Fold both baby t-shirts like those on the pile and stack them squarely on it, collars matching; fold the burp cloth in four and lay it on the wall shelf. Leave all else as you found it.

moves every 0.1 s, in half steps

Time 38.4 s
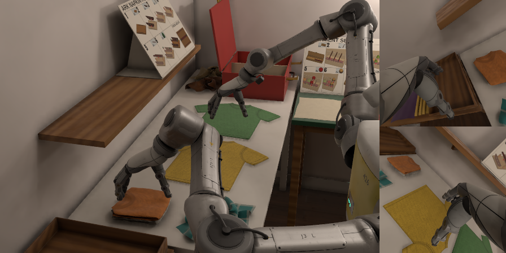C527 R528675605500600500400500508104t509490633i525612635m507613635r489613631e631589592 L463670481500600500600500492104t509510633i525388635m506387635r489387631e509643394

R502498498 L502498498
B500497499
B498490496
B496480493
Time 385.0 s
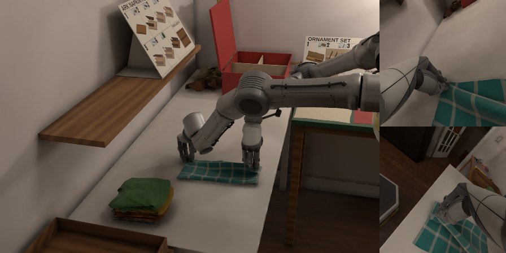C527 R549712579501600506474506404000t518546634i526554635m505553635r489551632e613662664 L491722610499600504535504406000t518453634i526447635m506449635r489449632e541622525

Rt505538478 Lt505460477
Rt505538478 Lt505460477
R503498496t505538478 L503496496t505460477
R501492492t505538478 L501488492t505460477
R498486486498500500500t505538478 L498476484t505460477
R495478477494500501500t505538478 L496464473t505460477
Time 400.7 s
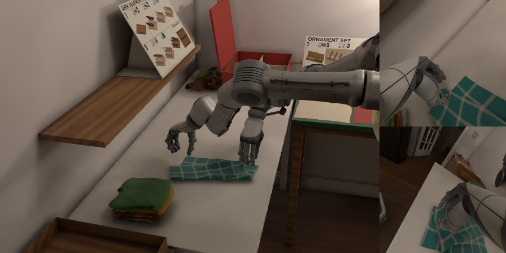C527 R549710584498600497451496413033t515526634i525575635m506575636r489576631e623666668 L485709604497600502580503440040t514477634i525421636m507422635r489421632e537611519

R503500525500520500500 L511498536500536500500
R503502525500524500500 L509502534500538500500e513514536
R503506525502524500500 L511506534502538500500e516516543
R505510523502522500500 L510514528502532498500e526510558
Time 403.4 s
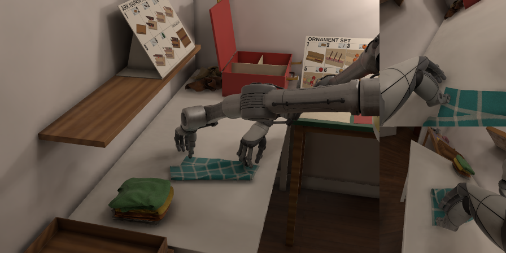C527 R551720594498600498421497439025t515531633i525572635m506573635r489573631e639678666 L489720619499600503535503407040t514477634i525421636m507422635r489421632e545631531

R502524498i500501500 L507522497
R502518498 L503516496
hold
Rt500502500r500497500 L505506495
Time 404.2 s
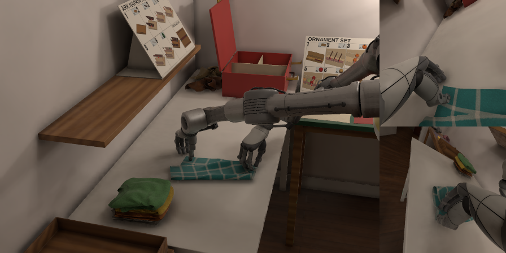C527 R551723594497600498421497439016t517538632i524569634m506571634r489569631e640680665 L489723619499600503535503406040t514477634i525421636m507422635r489421632e547635532

Rt499498501i500500501m500500501
Rt499497501m500500501 Li500501500r500501500
Rt500509497i500494498m500496499r500499500 Lt500497500i500505500m500504500r500505500
Rt502523491i499486495m500491497r500498500 Lt501495500i500506500r500505500
Rt503532484i498481492m500488496 Li500506500m500504500r500505500
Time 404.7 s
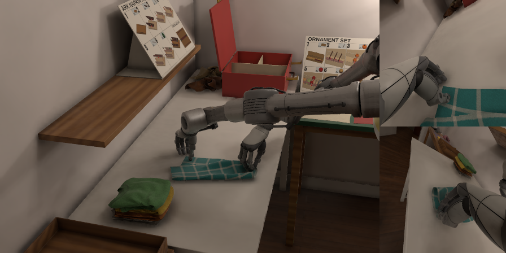C527 R551724594497600498421497439000t519548629i524563633m506564633r489566631e640680665 L489723619499600503535503406034t514476634i525426636m507425635r489425632e547635532

Rt502524487i498485494r500498500 Lt500499500i500506500m500504500r500505500
Rt502524488i498483494m500494499r500497500 Lt500501500i500506500m500504500r500505500
Rt502524487 Li500506500m500504500r500506500
Rt502525487i499481493m500494498r500497500 Li500506500m500504500r500506500
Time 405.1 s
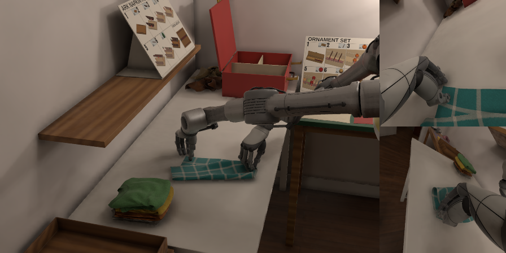C527 R551724594497600498421496439000t519549630i523563634m506560633r489563631e640680665 L489723619499600503535503406029t514476634i525434636m507430635r489432632e547635532

R500502498t503526485i498479492m499493497r500496500 Li500506500m500504500r500506500
Rt503526485 Li500506499m500504500r500506500
Rt503527485m500493497 Li500506499m500504500r500506500
Rt503527485i500478491r500499500 Li500506500m500504500r500506500
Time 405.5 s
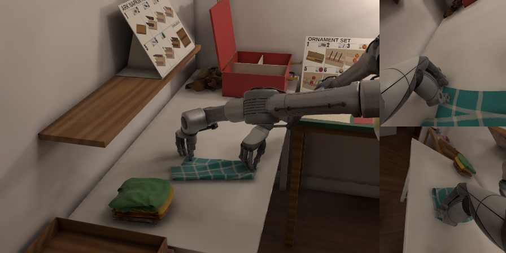C527 R551723594497600498421496439000t519550630i522563635m506558632r489559631e640680665 L489723619499600503535503406022t514476634i525441635m506435635r489440632e547635532

Rt503527485m500494498r500499500 Lm500505500r500506500
Rt503527485i497478490m499492497r500498500 Li500505500m500505500r500506500
Rt502522487i489483492m500494498r500497500 Lt500499500i500506499m500505500r500506500
Rt502521488m500496499 Lm500505500
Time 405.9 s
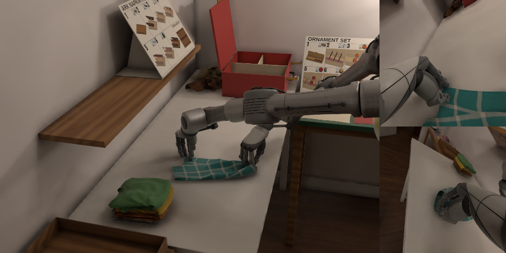C527 R551723594497600498421496439000t520558627i528562635m506551630r489557631e640680665 L489723619499600503535503406016t514476634i525448635m506441635r489447632e547635532

Rt501520488i491480491r500498500 Lm500505500
Rt501520488i495473488 Lm500505500
Rt501519489i499470488 Lm500505500
Rt501518489i498470487m500498499r500499500 Lt501486498i499505498m500502499
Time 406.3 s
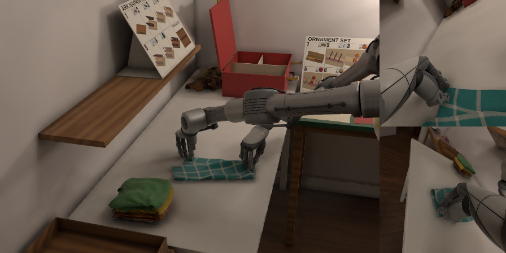C527 R551723594497600498421496439000t521561627i524567637m506550630r489556632e640680665 L489723619499600503535503406011t514476634i525449635m507448635r489448632e547635532

Rt501519488 Lt503469492i496513494m499506496
Rt501518489i496470487r500499500 Lt505456483i494519490m499510494
Rt501518489 Lt504464484i494516491m499510495
Rt501518489 Lt503468485
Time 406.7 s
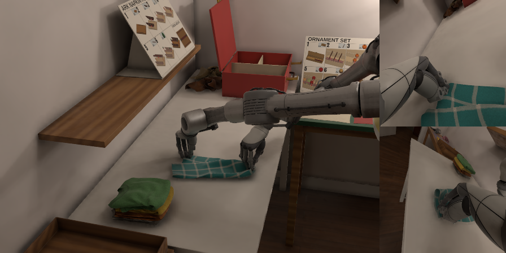C527 R550723594497600498421496439000t521561627i526566637m506549630r489554632e640680665 L489723619499600503535503406000t517459632i524452633m507453632r489448632e547636532

Rt501518489m500498500r500499500 Lt504468484m499508497
Rt501518489 Lt504467483
Rt501518489i494470487 Lt504467483
Rt501518488 Lt504467483m500506496
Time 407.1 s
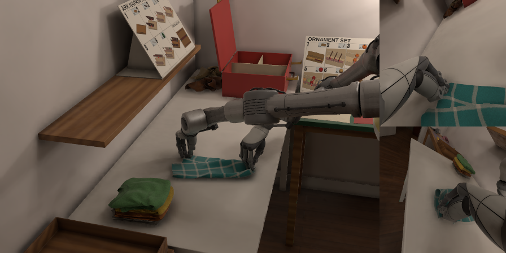C527 R550723594496600498421496439000t521561627i527566637m506549631r489554632e640680665 L489723619499600503535503406000t517458632i525452634m505455632r489448632e547636532

R505504497t501519488 L504498499t504467483
R504500499t501519488m500498499 L504492499t504467483
R506492501t501519488 L504484499t504468483i493519489
R506482503t501519488r500499500 L504476499t503469483
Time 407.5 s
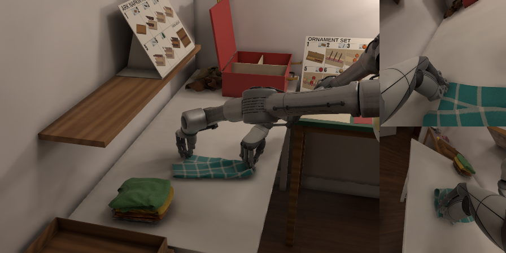C527 R551722595497600498421496439000t521561627i528565637m506549631r489554632e640679666 L489722620499600503535503406000t518456631i525450634m505456632r489448632e546634531

R504474503t501519488i493470487 L504470499t503470484
R503474505t501519488 L506472499t503470484
R504478503t501519488 L507476497t503470484
R502482502t501520487 L506480499t503470484i494518489m500501497r500496500
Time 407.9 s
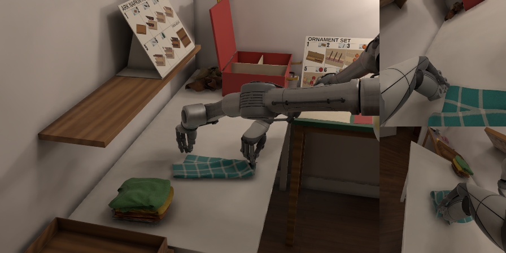C527 R551718596497600498421497439000t521561627i527565637m506549630r489553632e640677668 L489718620499600503535504406000t518455631i525449635m505456632r489448632e544630530

R500488500t501520487 Lt503471484
Rt501520487m500498499 L505494497t505476487i495516491m500500498
Rt501520487 Lt503485493i496513494m501499501
R502498498t501520487 Lt501494497i498508497m501497502
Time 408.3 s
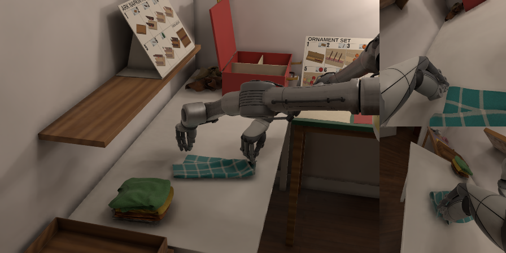C527 R551717596497600498421497439000t521561627i527565637m506549630r489553632e640676668 L489716621499600503535504406000t518453631i525446635m506453632r489445632e544629530

Rt501520487 Lt500501499i499505498m500496502
Rt501520487 L505498495500498500500t499504499i500501499m500493502r500497500e505498509
Rt501520487 L507498495500496500500t498511501i502490501m500486503r500491500e503492508
Rt501520487 L507496493500492502500t497517502i502482502m501483503r500483501e499484506
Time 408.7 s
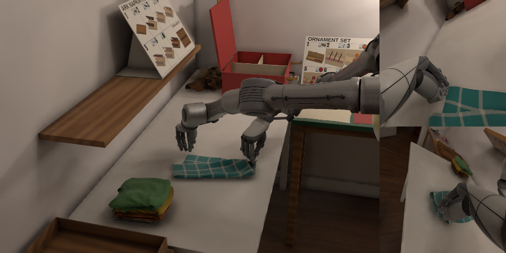C527 R551717596497600498421497439000t521561627i527565637m506549630r489553632e640676668 L490717620499600503537503407004t517462631i526441635m506442634r489438632e544627530

Rt501520487 L510496489500490502500t497515503i501480502m501482502r500487500e495480503
Rt501520487 L510496487500488500500i499487500m500487501r500490499
Rt501520487 L512500486500488500500i499495499r500496499
Rt501520487 L515504480500490500500t500500501i499499499e495482493
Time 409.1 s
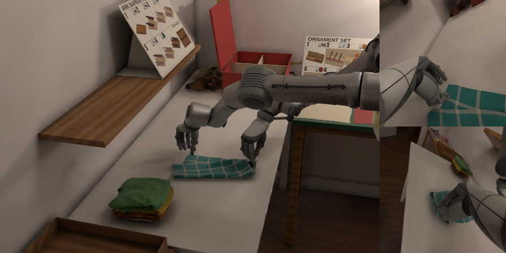C527 R551717596497600498421497439000t521561627i527565637m506549630r489553632e640676668 L490717619498600503544503410032t515474634i526425636m506427636r489426631e543620532

Rt501520487 L518510476500494500500e486508474
Rt501520487 L518516476t500499500e487520466
Rt501520487 L515514482e493518479
Rt501520487 L512508490t500499500i500501500
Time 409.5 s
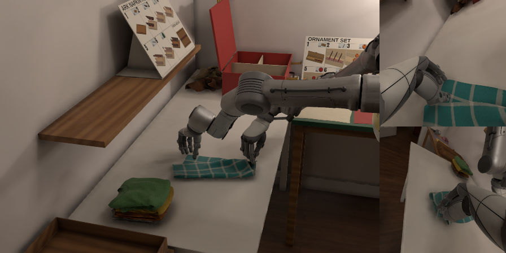C527 R551717596497600498421497439000t521561627i527565637m506549630r489553632e640676668 L493720615498600502546503411032t515473634i525425636m506426636r489426631e541622526

Rt501520487
Rt501520487
Rt501520487
Rt501520487
Rt501520487 L505500495
Rt501520487 L505504495
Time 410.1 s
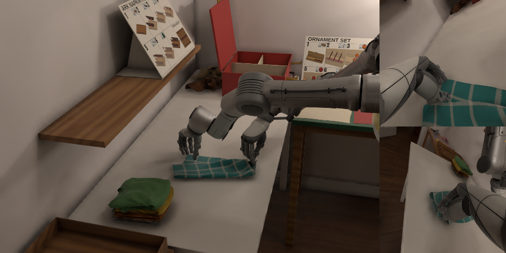C527 R551717596497600498421497439000t521561627i527565637m506549630r489553632e640676668 L493720615498600503546503411031t515473634i525426636m506426636r489426631e541622525

Rt501520487 L505510495e502524500
Rt501520487 L505514497
Rt501520487 L505516495
Rt501520487 L505510497
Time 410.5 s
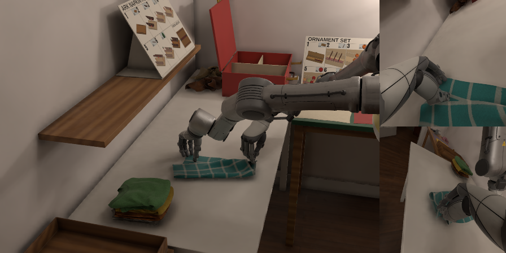C527 R551717596497600498421497439000t521561627i527565637m506549630r489553632e640676668 L493723615499600503546503411030t515473634i525426636m506426636r489426631e541626525

Rt501520487 L505506497
Rt501520487
Rt501520487
Rt501520487
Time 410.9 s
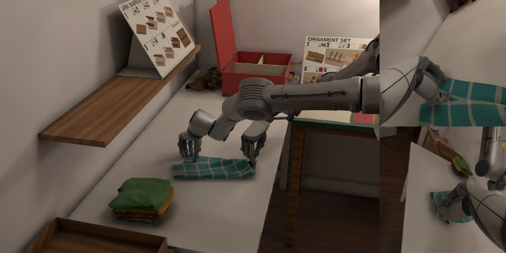C527 R552717596497600498421497439000t521561627i527565637m506549630r489553632e640676668 L493723615498600502546503411030t515473634i525426636m506426636r489426631e541626526

Rt501520487 Li500501500m501502500r500501500
Rt501520487 Lt501496500i500505500m501505500r500504500
Rt501520487 Li500506500m500506500r500505500
Rt501520487 Lt501495500i500506500m500506500r500505500
Rt501520487 Lt501495500i499506500m500506500r500505500
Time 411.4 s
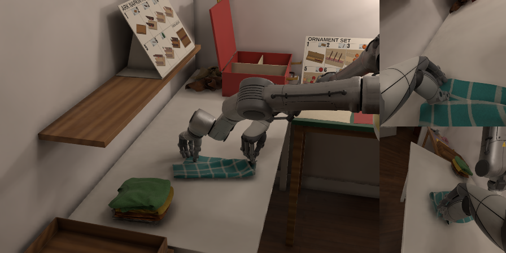C527 R552716596497600498421497439000t521561627i527565637m506549630r489553631e640676668 L493723615498600502546503411023t515471634i525432636m506432636r489431631e541626526

Rt501520487 L505506497t501495500i499506500m500506500r500505500
Rt501520487 Lt501494500i500506500m500506500r500505500
Rt501520487 Lt501493500i500506500m500506500r500505500
Rt501520487 Lt501493499i500506499m500506499r500505500
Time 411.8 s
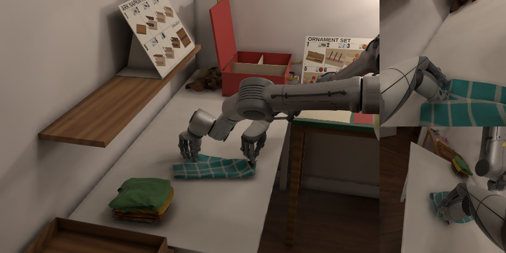C527 R552716596497600498421497439000t521561627i527565637m506549630r489553632e640676668 L493723615498600502546503411013t515468635i525439636m507440636r489437631e541626526

Rt501520487 Lt501492499i500507499m500506499r500505500
Rt501520487 Lt501492500i500506500m500506500r500505500
Rt501520487 Lt501493500i500505500m500505500r500505500
Rt501520487 Lt501492499i500504499m500504500r500505500
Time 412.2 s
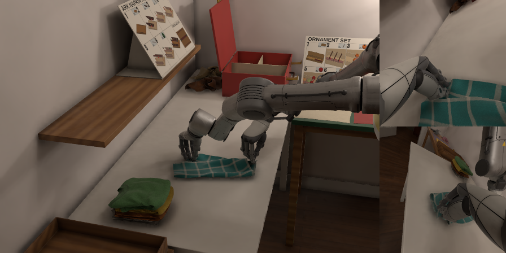C527 R552716596497600498421497439000t521561627i527565637m506549630r489553631e640676668 L493723615498600502546503411001t516463636i525446636m507447636r489443632e541626526

Rt501520487 Lt502491499r500505500
Rt501520487 Lt501491499
Rt501520487 Lt502486495i499504498m499503498
Rt501520487 Lt504471488i496512495m499508496
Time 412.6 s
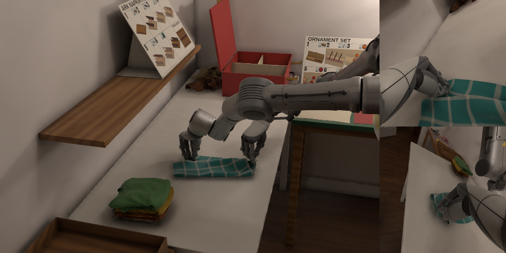C527 R552716596497600498421497439000t521561627i527565637m506549630r489553631e640676668 L493723615498600502546503411000t517459635i525451634m506449635r489448632e541626526

Rt501520487 Lt506458478i494519490m499511493
Rt501520487 Lt506457476i493519489m499511493
Rt501520487 Lt505460477m499510494
Rt501520487 Lt505462478i492522488m500507496
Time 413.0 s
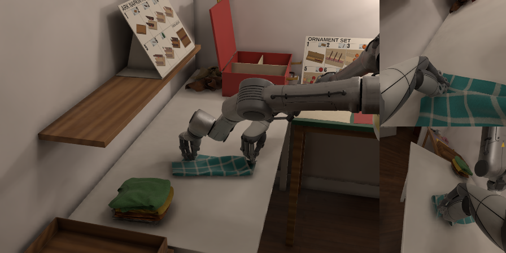C527 R551717596497600498421497439000t521561627i527565637m506549630r489553632e640676668 L493723615498600503546503411000t518452633i526447635m506456631r489448631e541626525

Rt501520487 Lt505464479
Rt501520487 Lt505464479
Rt501520487 Lt505464479
Rt501520487 Lt505465479
Rt501520487 Lt505465479
Rt501520487 Lt505465479
Rt501520487 Lt505465479
Rt501520487 L507500497t505465479
Rt501520487 L506494499t505465479
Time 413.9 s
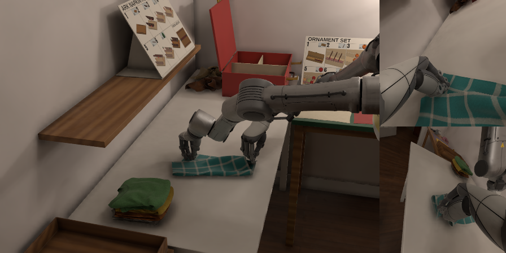C527 R551716596497600498421497439000t521561627i527565637m506549630r489553631e640676668 L493723615498600503546503411000t518451633i527447635m505457631r489448631e541626525

Rt501520487 L504486499t504465479
Rt501520487 L504478501t504465479
Rt501520487 L502474498t504465479
Rt501520487 L502472498t504465479
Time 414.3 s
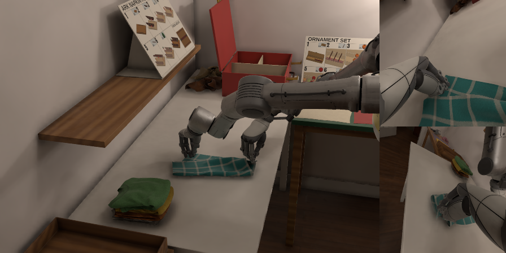C527 R551716596497600498421497439000t521561627i527565637m506549630r489553632e640676668 L493720616498600503546503411000t518451633i527447635m505458631r489448631e541624525

Rt501520487 L502476498t499505502i498500500m501488505r500496500
Rt501520487 L504482499i498499500
Rt501520487 L504488499t499502501m501490504r500497500
Rt501520487 Lt501490496i497508496m500496501
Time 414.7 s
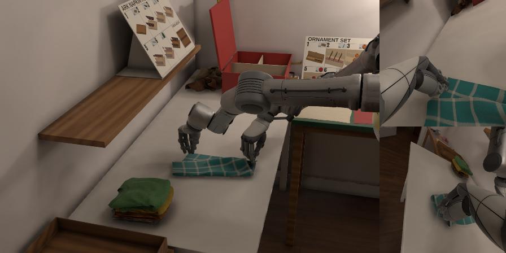C527 R551717596497600498421497439000t521561627i527565637m506549630r489553632e640676668 L492716616498600503546503411000t518453634i525444636m506452632r489445631e541621525

Rt501520487 Lt501488495i497510496
Rt501520487 L505498495t502490495i498509496
Rt501520487 Lt501494497i499508497m500496502
Rt501520487 Lt500502500i500504499m500494503
R501498492t501520487 L504498486t500503500i499503499 B501499498
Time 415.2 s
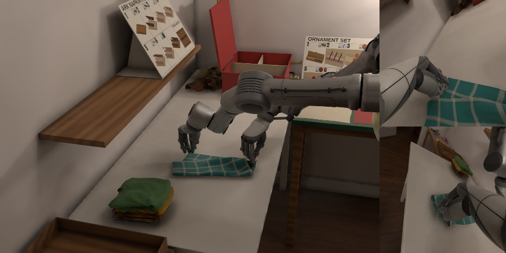C527 R551717596497600498421497439000t521561627i527565637m506549630r489553632e640676668 L492716616498600503546503411000t518452633i526443636m506451632r489445631e541621525

R501498480500498500500t501520487 L504498472500496500500 B503498495
R503498468500496500500t501520487 L502498458500494500500 B506496490
R502500458500494500500t501520487 L500500445502494500500 B509494486
R503500452500492500500t501520487 L501502436502494498500 B511492482
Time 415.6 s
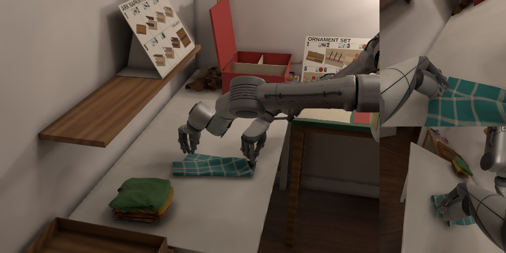C527 R551717596497600498421497439000t521561627i527565637m506549630r489553631e639678668 L492716616498600503547504412000t518455633i525445636m506446635r489445631e535622521

R503500448500492500500t501520487 L500500429500494498500 B511492481
R504498446500492500500t501520487 L502498432500492498500 B511492481
R505498448500494500500t501520487 L502498434500492500500 B511492482
R504496456500494500500t501520487 L502498444500494500500 B509493484
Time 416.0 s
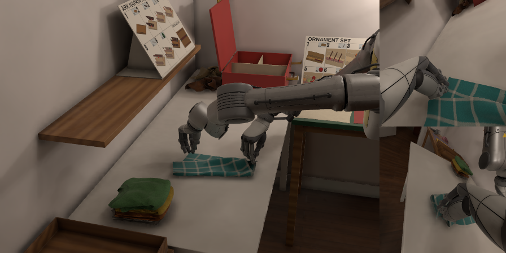C527 R552717596498600498421497439000t521561627i527565637m506549630r489553631e638681669 L493716616498600503547504412000t518455633i525445636m506446635r489445631e526625516

R502498470t501520487 L500500460m501501500 B507495488
R503498480t501520487 L501500476 B504498493
R501498490500498500500t501520487 L502498488
Rt501520487
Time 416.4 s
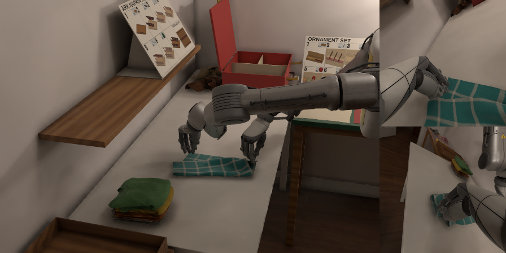C527 R551716596498600498421497439000t521561627i527565637m506549630r489553631e637682670 L493716616498600503546504411000t518456633i525445636m507447635r489445631e523625516

Rt501520487
R502500500t501520487
Rt501520487 Lt500498500
Rt501520487
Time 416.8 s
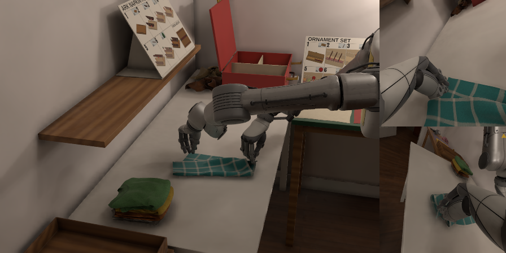C527 R551717596498600498421497439000t521561627i527565637m506549630r489553632e637682670 L493716616498600503546503411000t518456633i525445636m507447635r489445631e523625516

Rt501520487 L502498498500498500500
Rt501520487
Rt501520487
Rt501520487
Rt501520487
Rt501520487 L502498498500506500500t500503500i500497501m500495501r500496500
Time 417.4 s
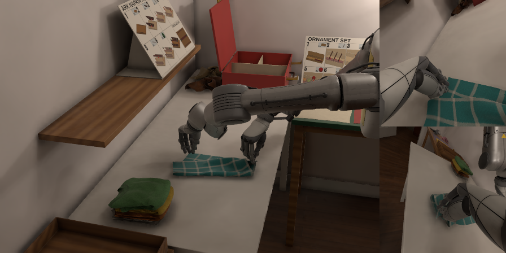C527 R551717596498600498421497439000t521561627i527565637m506549630r489553632e637682670 L493716616499600503546503411000t518455634i525445636m507446635r489444631e524625516

Rt501520487 L500498498500516500500t498512500i502485502m500487501r500491500
Rt501520487 L500498500500526500500t497519500i501482501m500483501r500479501
Rt501520487 L500500500500534500500t497517500i499485499m500483500r500484500
Rt501520487 L500498500500536500500i499491498r500490499
